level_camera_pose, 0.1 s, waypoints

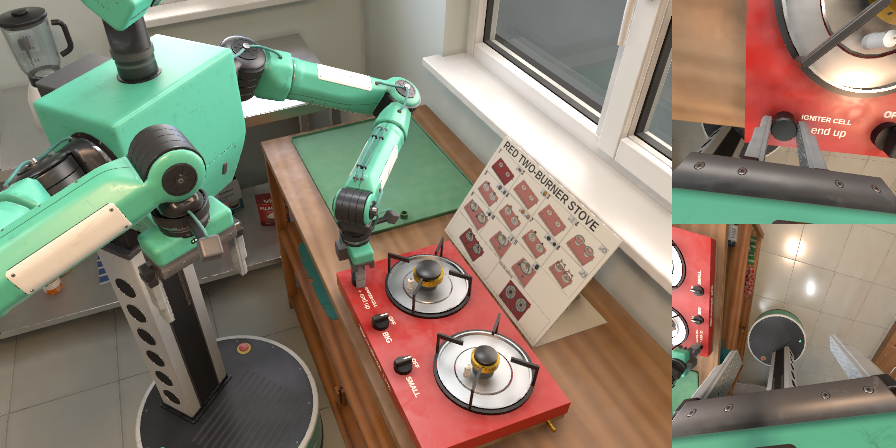R -214 573 549, 0 100 1, -73 0 -69, 110. L -5 967 943, 0 100 0, 28 0 -96, 31. Base. Camera 1055, -4 65 76, 100 6 0
R446643387500600501427500431110 L499742486500600500528500404031 B500500500

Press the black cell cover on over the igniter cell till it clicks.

L499741486500600500527500404021
